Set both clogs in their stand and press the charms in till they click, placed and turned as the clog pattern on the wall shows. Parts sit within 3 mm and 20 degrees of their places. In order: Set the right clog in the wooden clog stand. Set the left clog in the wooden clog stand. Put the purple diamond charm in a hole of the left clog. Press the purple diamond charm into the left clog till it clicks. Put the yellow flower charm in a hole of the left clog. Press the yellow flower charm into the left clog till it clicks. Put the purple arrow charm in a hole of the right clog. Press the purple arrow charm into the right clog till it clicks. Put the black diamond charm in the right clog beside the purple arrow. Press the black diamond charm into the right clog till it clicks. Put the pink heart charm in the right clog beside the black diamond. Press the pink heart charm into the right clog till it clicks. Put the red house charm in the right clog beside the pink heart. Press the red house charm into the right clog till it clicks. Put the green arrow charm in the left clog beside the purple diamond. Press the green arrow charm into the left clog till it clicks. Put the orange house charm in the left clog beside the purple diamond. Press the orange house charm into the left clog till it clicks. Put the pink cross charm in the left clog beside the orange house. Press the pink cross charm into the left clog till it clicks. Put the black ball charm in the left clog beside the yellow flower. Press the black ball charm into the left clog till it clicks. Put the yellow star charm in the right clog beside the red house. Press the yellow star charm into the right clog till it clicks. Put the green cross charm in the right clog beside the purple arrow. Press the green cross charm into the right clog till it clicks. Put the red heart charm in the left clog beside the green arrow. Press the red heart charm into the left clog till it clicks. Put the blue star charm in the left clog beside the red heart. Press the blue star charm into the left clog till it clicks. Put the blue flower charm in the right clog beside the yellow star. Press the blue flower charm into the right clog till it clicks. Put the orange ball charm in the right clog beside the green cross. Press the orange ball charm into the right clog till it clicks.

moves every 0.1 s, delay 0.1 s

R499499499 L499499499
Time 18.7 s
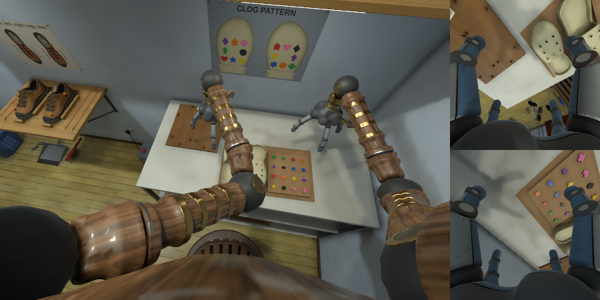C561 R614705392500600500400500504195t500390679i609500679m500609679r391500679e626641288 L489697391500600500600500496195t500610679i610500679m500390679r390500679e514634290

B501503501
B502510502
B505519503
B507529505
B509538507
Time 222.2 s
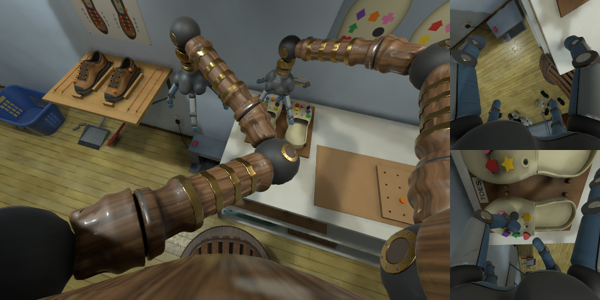C561 R562681414500600500410500457045t500474663i646500658m499539672r357500660e620570337 L474650383500600500600500496195t500610679i610500679m500390679r390500679e530605298

R545500469500502500500m501492495e536493473
R544501469499502500500e534494471
R543500469499502500500e532495470
R543502468m500499499e530499470
R544501468499502500500e528497469
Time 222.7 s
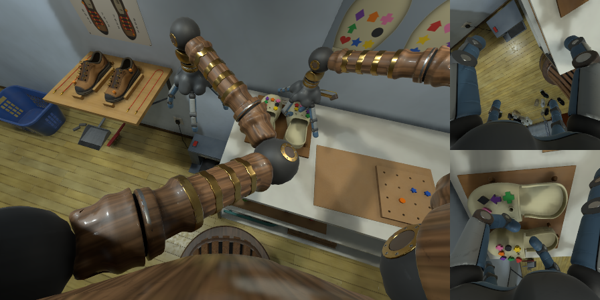C561 R588682396500600501408500460033t500474663i646500658m500527663r357500660e644565317 L474650383500600500600500496195t500610679i610500679m500390679r390500679e530606299

R544500468
R544500469500501500500
R543503467500502499500e524499465
R544501468e521496466
R544502469499502500500e519496465
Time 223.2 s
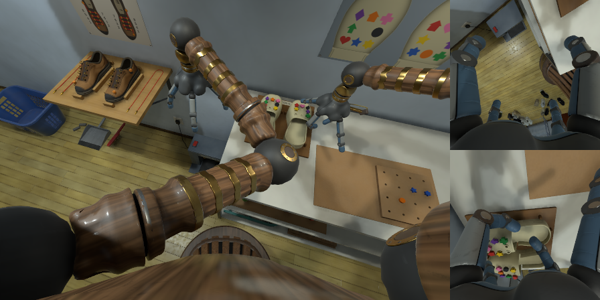C561 R610683381500600501407500462033t500474663i646500658m500526663r357500660e656562300 L474650384500600500600500496195t500610679i610500679m500390679r390500679e529605299

R544503469e517497466
R543504468499502500500e515501467
R543504469e514499465
R543506469500502500500e512502467
R543507468e511504466
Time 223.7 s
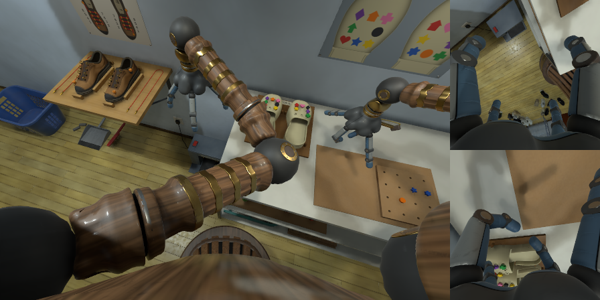C561 R634684364500600500406500465033t500474663i646500658m500526663r357500660e666559280 L474649384500600500600500496195t500610679i610500679m500390679r390500679e529605300

R544507469500502499500e509503468
R543509469e507504471
R543509469500502500500e506506472
R543509469e505506472
R543509469500502499500
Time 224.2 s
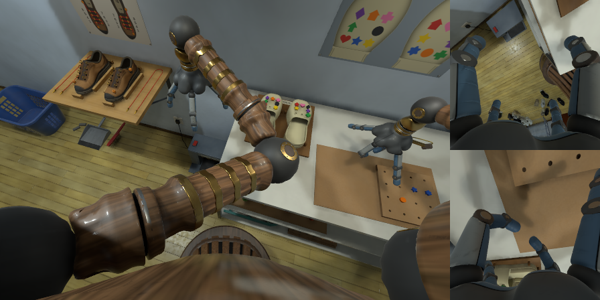C561 R659689347500600500405500468033t500474663i646500658m500526663r357500660e671560261 L474649384500600500600500496195t500610679i610500679m500390679r390500679e529605300

R543510469500502499500
R542509469
R542510469500502500500e501508478
R543509469500502499500
R543509470500502499500
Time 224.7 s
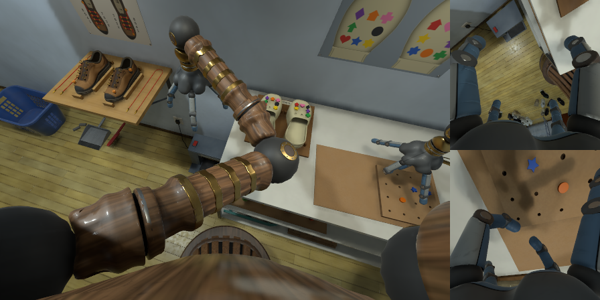C561 R682695331499600500404499471032t500474663i646500658m500526663r357500660e672564246 L473649384500600500600500496195t500610679i610500679m500390679r390500679e529605300

R541511470
R537511473500502499500e499514489
R527511480e499512496
R516511488500501499500e499513500
R506507494e499510501
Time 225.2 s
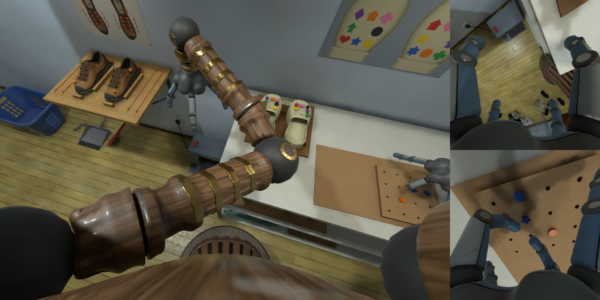C561 R703702317500600500403500474032t500474663i646500658m500526663r357500660e672570237 L473650384500600500600500496195t500610679i610500679m500390679r390500679e529605301

R500501498e500505504
Re500501504
hold
R499500499
R499504499
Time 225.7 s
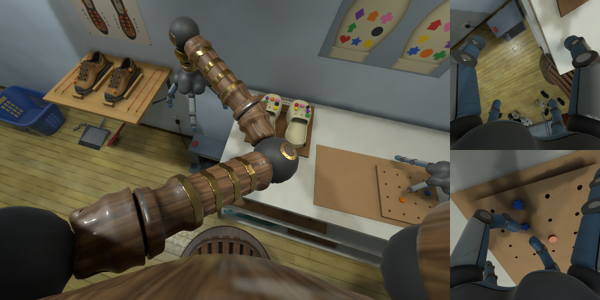C561 R705704316500600500403500474032t500474663i646500658m500526663r357500660e672572237 L473650384500600500600500496195t500610679i610500679m500390679r390500679e529605300

R499508500500499500500
R499510500
R499509499
R500506499
R499504499
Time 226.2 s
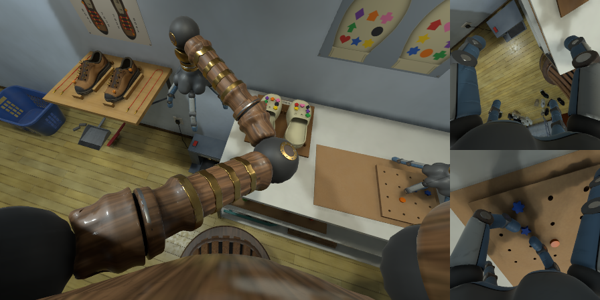C561 R705708316500600500404500473032t500474663i646500658m500526663r357500660e671575238 L473650384500600500600500496195t500610679i610500679m500390679r390500679e529605300

hold
hold
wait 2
Rt500503500m500497500r497500497
R500499500t500505500m500495500
Rt500505500
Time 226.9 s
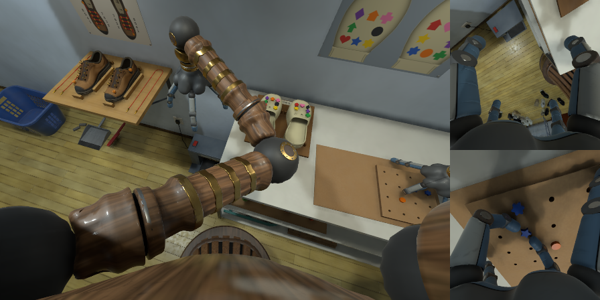C561 R705710316500600500404500474031t500475663i646500658m500526663r357500660e671576238 L473650384500600500600500496195t500610679i610500679m500390679r390500679e529605300

Rt500505500m500495500
Rt500505500m500495500
Rt500505500m500495500
Rt500501499i499500501m500498498r497500497
Ri497500502r499500499
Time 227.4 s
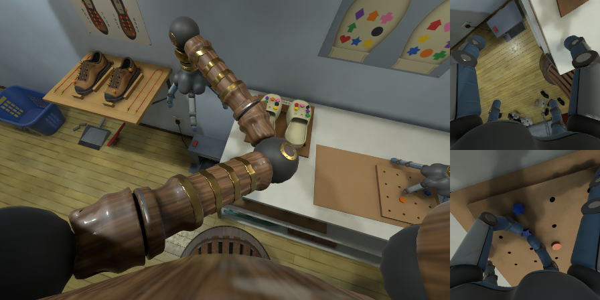C561 R705710316500600500404500474019t500481664i646500658m500520664r358500661e671577239 L473650384500600500600500496195t500610679i610500679m500390679r390500679e529605300

Ri496500503
Rr499500499
Ri495500504r499500499
hold
hold
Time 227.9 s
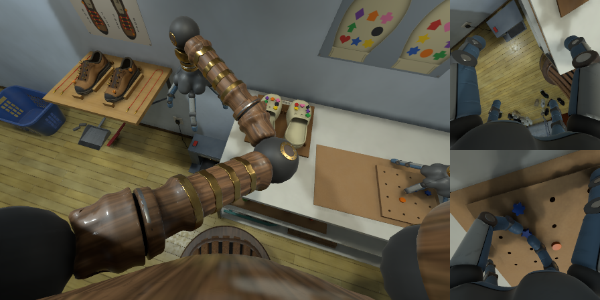C561 R705710316500600500404500474020t500481663i641500661m500520663r361500664e671577239 L473650384500600500600500496195t500610679i610500679m500390679r390500679e529605300

hold
R499498499
R499494499
R499490499
R499487500e501494503
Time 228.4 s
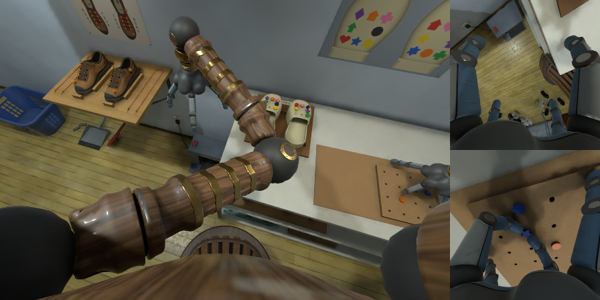C561 R705709316500600500404500474020t500481663i638500664m500520663r362500664e671575238 L473650384500600500600500496195t500610679i610500679m500390679r390500679e529605300

R496484501e501490502
R487478507500498500500e501486502
R475474515500496500500e501483505
R464476523500495500500e501483513
R457482528500493500500e501489521
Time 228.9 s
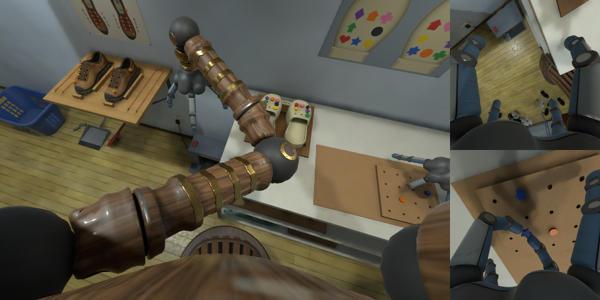C561 R698699321501600500405501470020t500481663i638500664m500520662r362500664e672566240 L473650384500600500600500496195t500610679i610500679m500390679r390500679e528605301

R454486530500493501500e500491523
R454488530500493501500e500493526
R455488530500493500500
R453490529500493501500
R454488530500493501500e497499529
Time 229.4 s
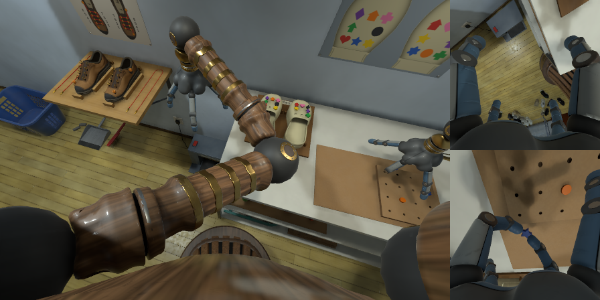C561 R676692336501600500409501459020t500481663i638500664m500520662r362500664e672561250 L473650384500600500600500496195t500610679i610500679m500390679r390500679e529605300

R454489529500493500500e496498533
R453489530500493500500e494498535
R453489530500493501500e493498535
R453490529500492501500
R455489530500492500500
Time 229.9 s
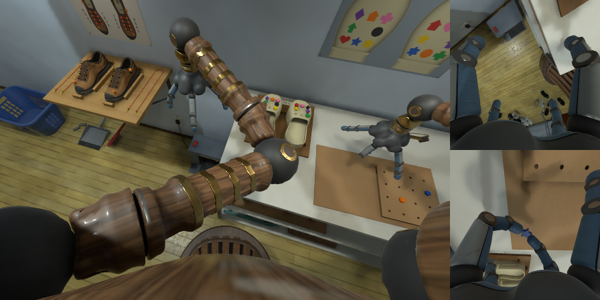C561 R651687352500600500415500447020t500481663i638500664m500520662r362500664e670559267 L474650384500600500600500496195t500610679i610500679m500390679r390500679e529605300

R453492529500493500500t500501499i499500501m500499500r498500498e488505539
R453492530500493500500e486504540
R453493530501493500500e484503540
R453494530501493501500e482505540 Le499501502
R453495530500493501500
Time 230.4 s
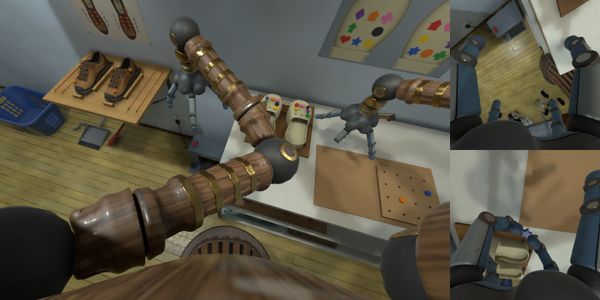C561 R627683369500600500423500436021t500481663i637500665m500521663r364500666e663559287 L474649384500600500600500496195t500610679i610500679m500390679r390500679e529605300

R453496530500493500500
R453498530501493500500e475509541
R453497530501493500500
R453497530501493500500
R453498529501493500500e469511538
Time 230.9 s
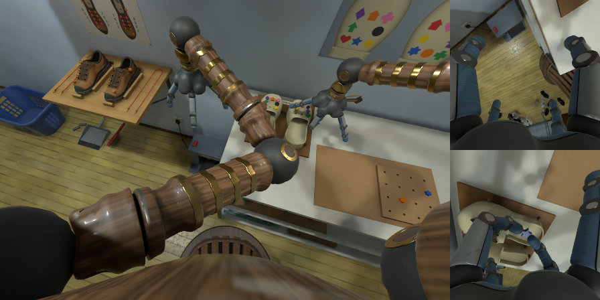C561 R602681386500600500433500426021t500481663i637500665m500521663r365500667e651562308 L474649384500600500600500496195t500610679i610500679m500390679r390500679e529605299

R453498530501493500500e465509539
R453497530500493500500e464509536
R453497530500493500500e463511533
R454498529501493500500e461510532
R455498529501493500500
